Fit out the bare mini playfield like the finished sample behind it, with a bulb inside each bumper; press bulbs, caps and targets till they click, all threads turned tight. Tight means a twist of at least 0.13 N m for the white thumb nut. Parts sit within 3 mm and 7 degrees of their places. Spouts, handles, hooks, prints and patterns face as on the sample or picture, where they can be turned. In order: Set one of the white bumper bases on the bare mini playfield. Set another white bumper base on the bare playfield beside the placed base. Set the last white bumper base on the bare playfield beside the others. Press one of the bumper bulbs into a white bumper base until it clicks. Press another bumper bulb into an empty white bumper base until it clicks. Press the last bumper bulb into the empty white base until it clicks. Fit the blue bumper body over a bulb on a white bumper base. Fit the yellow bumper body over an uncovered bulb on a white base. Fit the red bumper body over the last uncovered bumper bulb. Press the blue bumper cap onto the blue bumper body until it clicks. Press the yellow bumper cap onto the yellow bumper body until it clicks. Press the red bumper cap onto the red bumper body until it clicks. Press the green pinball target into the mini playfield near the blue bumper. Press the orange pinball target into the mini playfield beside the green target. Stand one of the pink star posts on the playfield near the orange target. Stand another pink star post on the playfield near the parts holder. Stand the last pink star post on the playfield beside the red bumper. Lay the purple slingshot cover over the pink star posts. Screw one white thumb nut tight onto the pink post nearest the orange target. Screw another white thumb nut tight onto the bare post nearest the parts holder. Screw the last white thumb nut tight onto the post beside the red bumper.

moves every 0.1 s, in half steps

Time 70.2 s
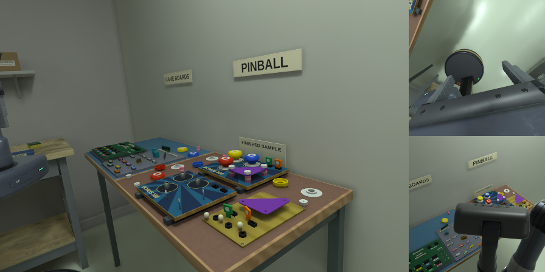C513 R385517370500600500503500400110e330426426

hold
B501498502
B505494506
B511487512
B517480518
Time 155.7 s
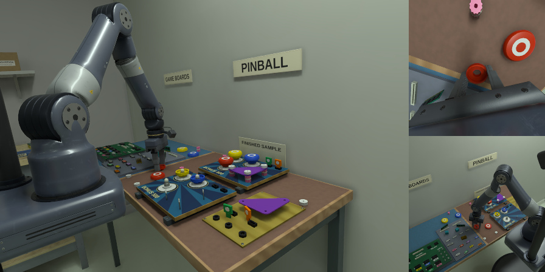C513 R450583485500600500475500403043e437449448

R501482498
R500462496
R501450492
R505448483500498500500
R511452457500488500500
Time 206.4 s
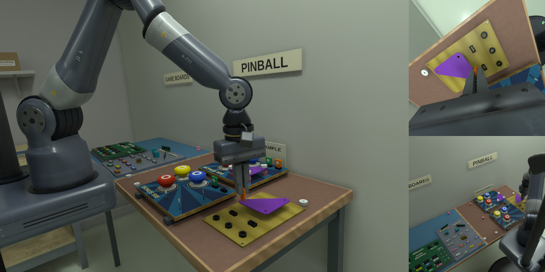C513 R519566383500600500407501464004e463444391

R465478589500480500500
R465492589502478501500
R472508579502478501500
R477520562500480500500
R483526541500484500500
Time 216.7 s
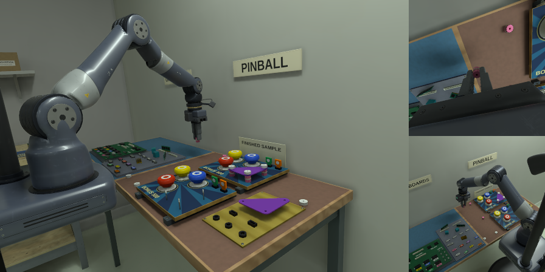C513 R490562513500600500558500419016e447455454

R504492387
R504494385
R505494388
R505496388
R505498389
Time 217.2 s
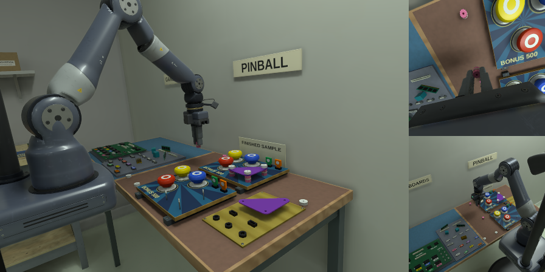C513 R492560482500600501558501419016e447443437

R504498387
R504500387
R504502387
R505502389
R505502388
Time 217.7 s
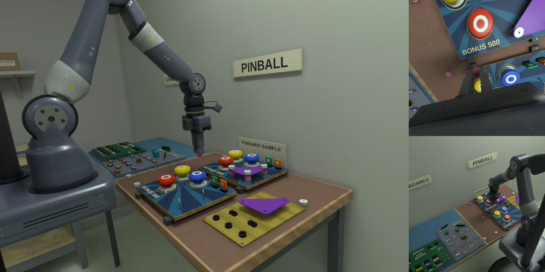C513 R494560449500600501558501419016e447436422

R505504389
R505506389
R505506389
R505506389
R504508391
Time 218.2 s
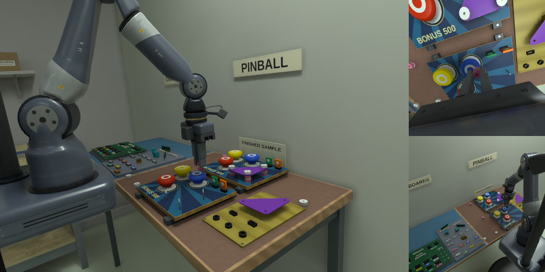C513 R495562419500600501558501419016e448434408

R505510398
R504512411
R503512434
R502510458
R502506479
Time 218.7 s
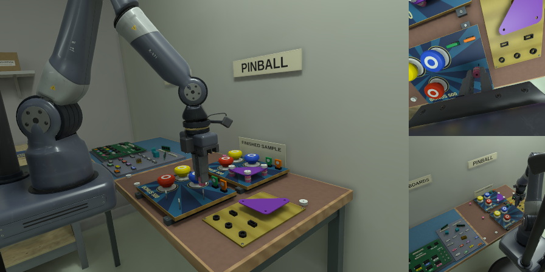C513 R496565398500600500558500419016e451435398

R500502494500500500500
hold
hold
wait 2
R498500504
hold
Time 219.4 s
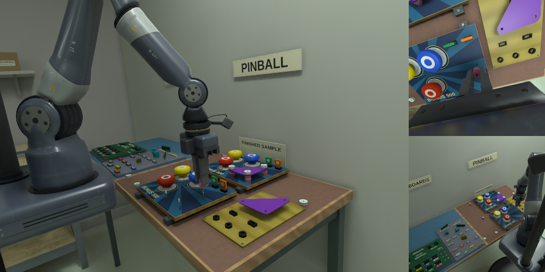C513 R496566397500600500558500419016e451435398

hold
hold
R500506500
R501510498
R501512498
R500510500
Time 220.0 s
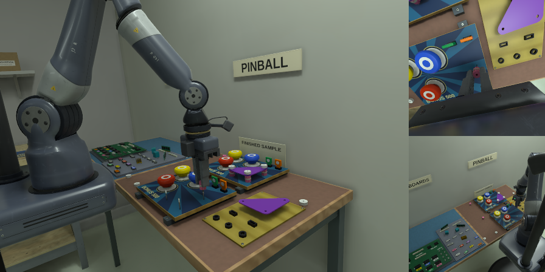C513 R496567397500600500558500419016e453436398

R498506499
R498504499
hold
hold
hold
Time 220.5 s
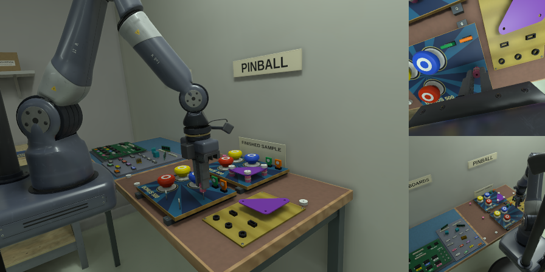C513 R496569397500600500558500419016e454437398

R500516500
R500532500
R500532500
R498522499
R498512499
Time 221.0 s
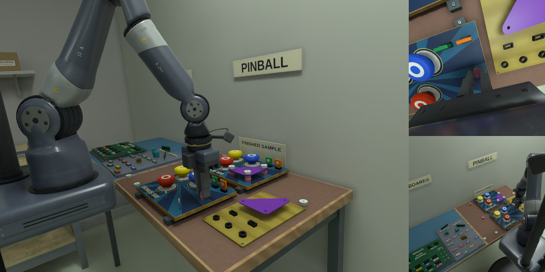C513 R496575397500600500558500419016e459440398

hold
hold
R500502500500500500510
R500502500500500500509
hold
hold
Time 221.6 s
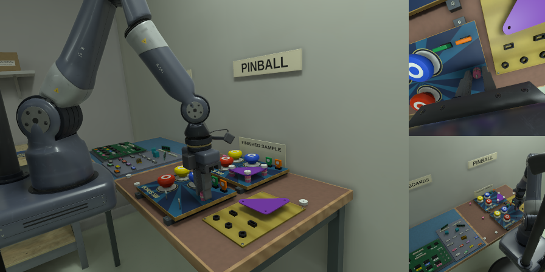C513 R497575397500600500558500419025e459441398

hold
hold
R497482501
R500464504500500500505
R503458523
R509462547500498500500
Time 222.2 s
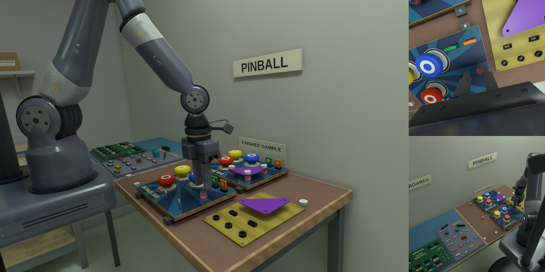C513 R497569401500600500558500419030e455437399

R515468573
R521474591500496500500
R520480597500494500500
R521484602500494500500
R521488602502492501500
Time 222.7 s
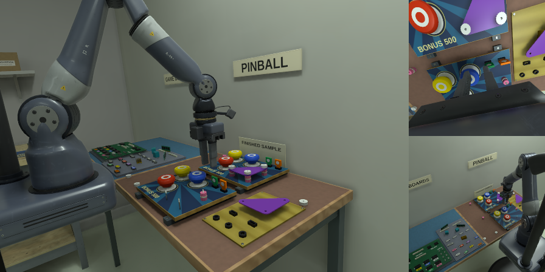C513 R502563424500600499561500421030e452437411

R521492600503492499500
R521494600503492499500
R521496602500490500500
R521498600500490500500
R521500600502492501500
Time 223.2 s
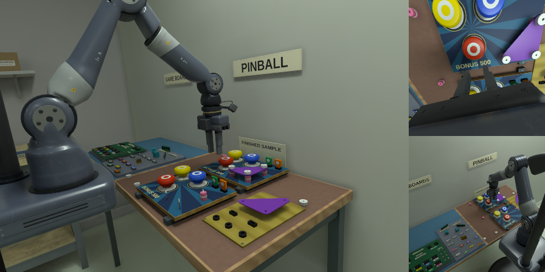C513 R507561451500600500568500427030e455442424

R521502602502492501500
R521504600503490499500
R521508600501490498500
R521512600500492500500
R520516597502494501500
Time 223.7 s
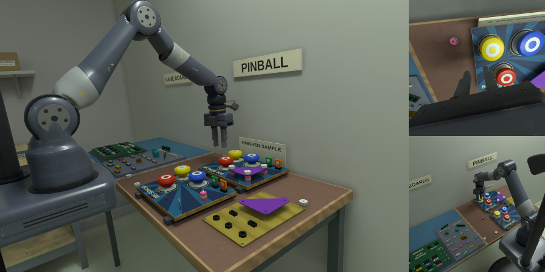C513 R514564482499600500574500433030e459453439

R519520595503492499500
R516528582
R514534566500496500500
R510534543
R504528521503498499500
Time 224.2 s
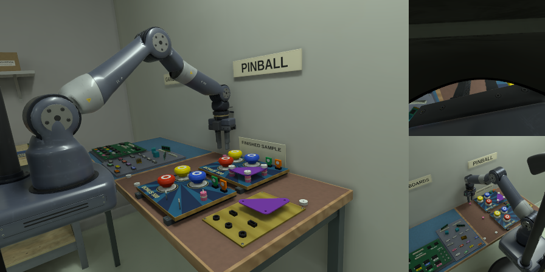C513 R517572499499600499577500436030e464468452

R500514504503498499500
hold
hold
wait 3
R500498496
hold
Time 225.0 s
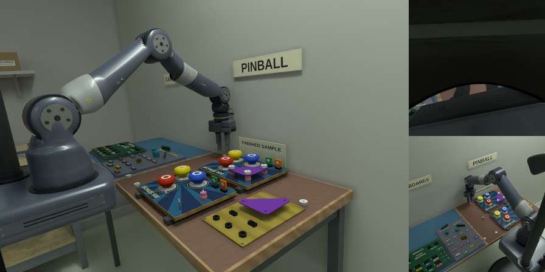C513 R517574500500600501577501437030e464469452

hold
hold
R499512497
R502526496
R502532494
R502526496
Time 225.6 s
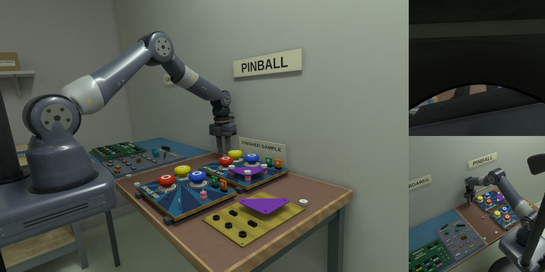C513 R518578500500600500577501437030e465472453

R499518497
R498512499500500500470
R498508499
hold
hold
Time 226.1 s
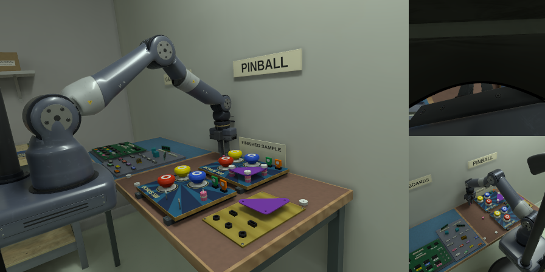C513 R518582499499600500577501436017e466474453

hold
hold
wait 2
R501478498
R499456497
R496440490
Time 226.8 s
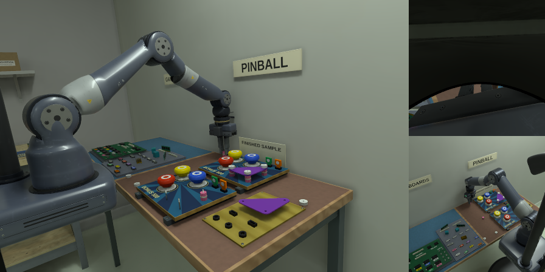C513 R518576499500600500577501437016e465471452

R491436475500502500500
R483442447
R474452422500504500500
R468464405500506500500
R466474399500506500500
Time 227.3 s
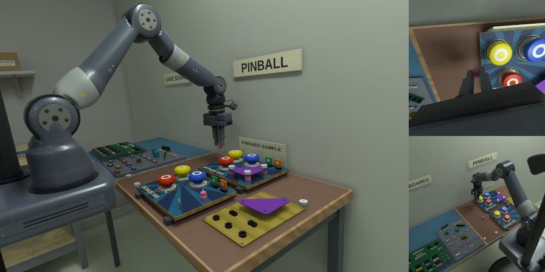C513 R512563481500600501575501434016e459454441

R465482397499506502500
R465486397497506501500
R465490397498506499500
R465492397500508500500
R465496397500508500500
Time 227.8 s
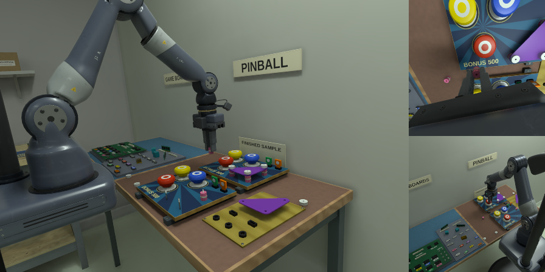C513 R503560453500600501570501429016e452441426

R465498397499508502500
R465500397499510502500
R467502397498510499500
R466502399498508499500
R464504399500508500500
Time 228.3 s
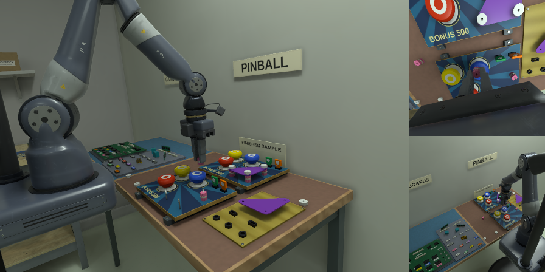C513 R495561428500600501565500424016e447434412

R465506397500508500500
R465506397497506501500
R465508397497506501500
R467510402498506499500
R470512410498506499500
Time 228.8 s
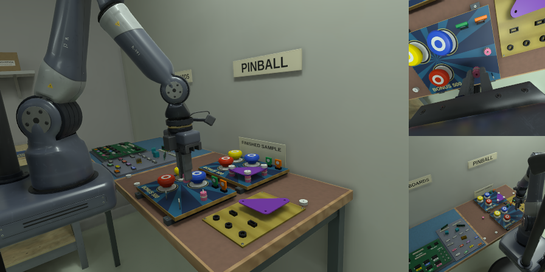C513 R485563398500600501559500419016e443431399

R473512419
R480512440499502502500
R489510463
R496506483
hold
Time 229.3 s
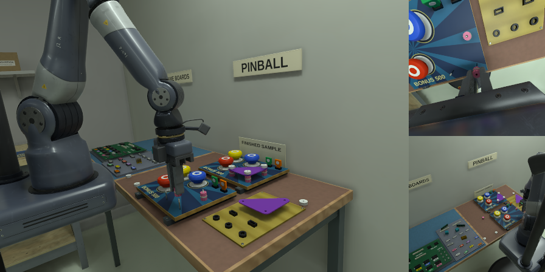C513 R481566386500600500558500419016e443432393

R500500500
hold
R500500500
hold
R499500502
R499502502
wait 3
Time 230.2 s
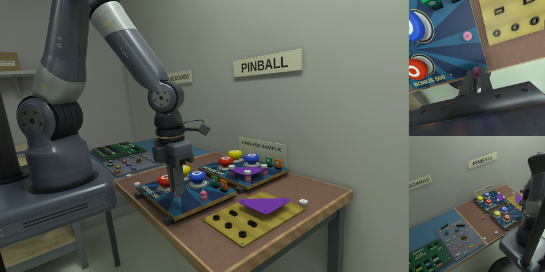C513 R481566387500600500558500419016e444432393

R500504500
R501510498
R501510498
R501508498
R500506500
